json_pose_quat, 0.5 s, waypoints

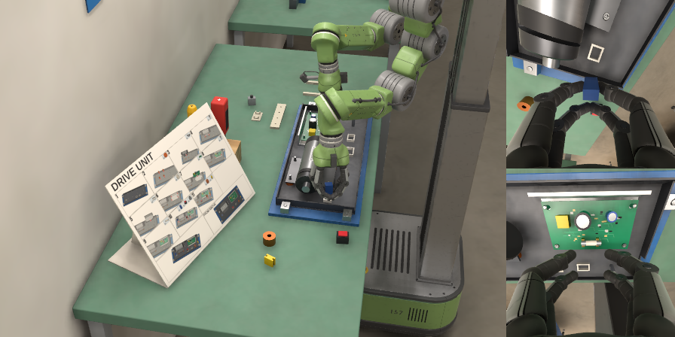R 286 152 98, -14 0 -99, 1 -100 -1, 41, tips 19 -28 147, 18 29 147, -18 29 146, -18 -29 146. L 251 534 86, -5 14 -99, -96 -29 1, 13, tips 18 14 145, 18 -14 146, -18 -5 145, -18 4 145. Base. Camera 145 1951 1246, 17 -78 -61, -98 -20 -2
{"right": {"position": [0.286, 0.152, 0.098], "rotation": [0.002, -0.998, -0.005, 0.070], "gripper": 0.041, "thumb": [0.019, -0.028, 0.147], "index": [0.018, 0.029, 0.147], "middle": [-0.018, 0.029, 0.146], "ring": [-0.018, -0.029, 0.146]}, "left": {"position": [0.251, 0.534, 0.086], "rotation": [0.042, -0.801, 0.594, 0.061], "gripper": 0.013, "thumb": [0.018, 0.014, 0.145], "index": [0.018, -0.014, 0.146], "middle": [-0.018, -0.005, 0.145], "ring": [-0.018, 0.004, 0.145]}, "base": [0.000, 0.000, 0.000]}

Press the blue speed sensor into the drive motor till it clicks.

{"right": {"thumb": [0.019, -0.029, 0.147], "index": [0.018, 0.028, 0.147], "middle": [-0.018, 0.028, 0.146], "ring": [-0.018, -0.028, 0.146]}, "left": {"position": [0.244, 0.511, 0.082], "rotation": [0.020, -0.956, 0.286, 0.056], "gripper": 0.000, "thumb": [0.018, -0.019, 0.125], "index": [0.018, 0.031, 0.113], "middle": [-0.018, 0.037, 0.109], "ring": [-0.018, -0.038, 0.109]}}
